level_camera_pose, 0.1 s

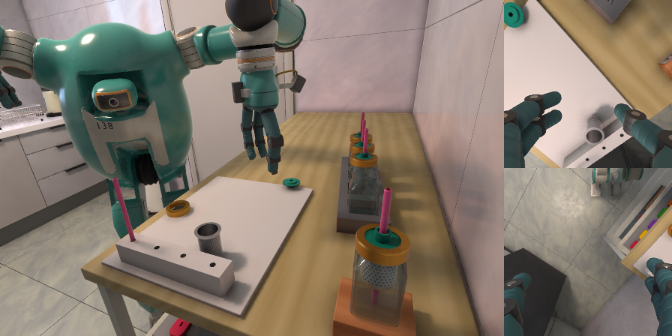R -507 35 474, 0 100 0, 97 0 25, 126, tips 0 -75 146, 12 74 147, -12 74 147. L 9 165 452, 2 100 3, 32 2 -95, 59, tips 0 39 146, 12 -38 147, -12 -37 147. Base. Camera 337, -3 38 93, 100 8 0
R373509369500600500597500525126t500500500i500500500m500500500 L502541363502600503532502405059t500500500i500500500m500500500 B500500500

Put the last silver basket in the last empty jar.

L490548357501600501546501411060
